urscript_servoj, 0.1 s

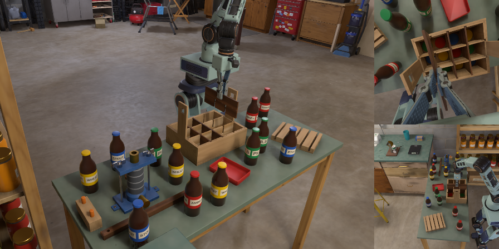R joints 2 25 -50 118 25 49 -60, 325 -282 235, -1 1 -100, -12 -99 -1, 5. Torso joints 431. Base. Camera 1082 -1294 779, -60 63 -49, 71 70 5
servoj([0.0286, 0.4325, -0.8742, 2.0571, 0.4422, 0.8589, -1.0404])
rq_move(246)
set_torso([0.431])
set_base([0.000, 0.000, 0.0000])

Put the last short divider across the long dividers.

servoj([0.0729, 0.5097, -0.8240, 2.0909, 0.5399, 0.7698, -1.1200])
rq_move(255)
